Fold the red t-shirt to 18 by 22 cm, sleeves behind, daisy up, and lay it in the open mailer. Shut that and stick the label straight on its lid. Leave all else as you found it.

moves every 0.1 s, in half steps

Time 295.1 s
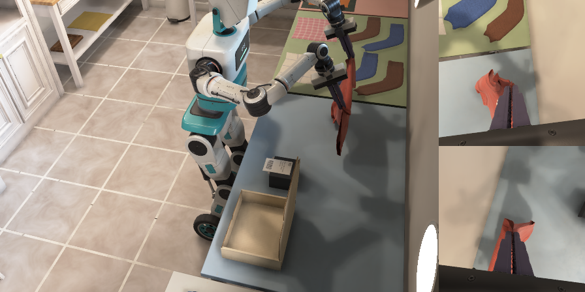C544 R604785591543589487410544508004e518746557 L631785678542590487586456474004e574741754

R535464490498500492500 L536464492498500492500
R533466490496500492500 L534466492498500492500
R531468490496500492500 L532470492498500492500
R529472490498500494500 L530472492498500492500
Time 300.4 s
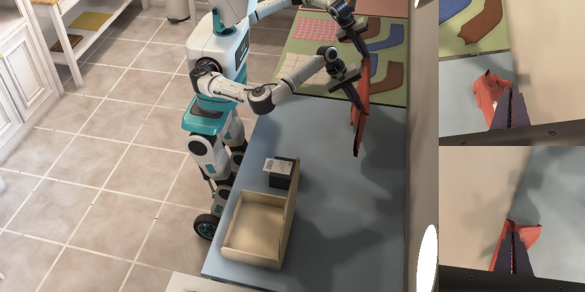C544 R620784587554583483416555504004e521748560 L646784673553583484579444475004e576742750

R470522508502500506500 L472522508500500506500
R469524510500500506500 L471524510500500506500
R469528510500500506500 L469526512502500506500
R467528510502500506500 L465530512502500506500
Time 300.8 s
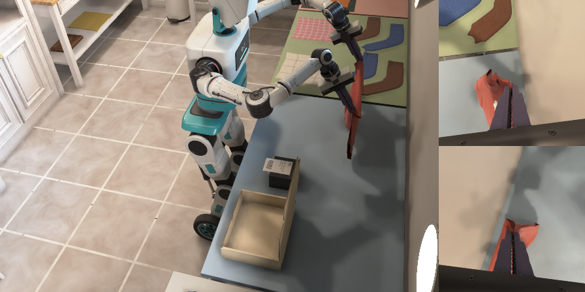C544 R613789589550585484414551504004e519750557 L640789675550585485582448475004e575744753

R463530510502498506500 L463530510502500506500
R461532512502498508500 L463530510502500506500
R461534512502500508500e487504489 L461532512502500508500
R459536513502500508500 L459536515502500508500
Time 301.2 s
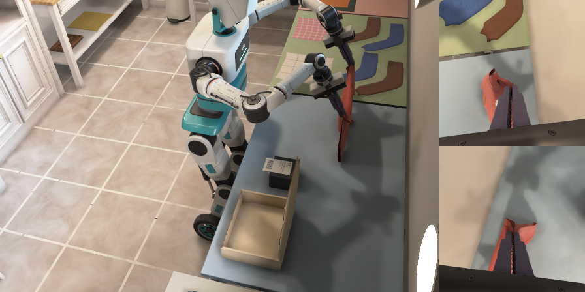C544 R604797591546588486412547504004e516752554 L630797678546588486584452474004e574746757

R457536513502500508500 L457538515502500508500
R453538515502500508500 L455538515502500508500e493506518
R453540515500500508500 L453540515502500508500e493504516
R453540515501500510500 L451540515502500508500
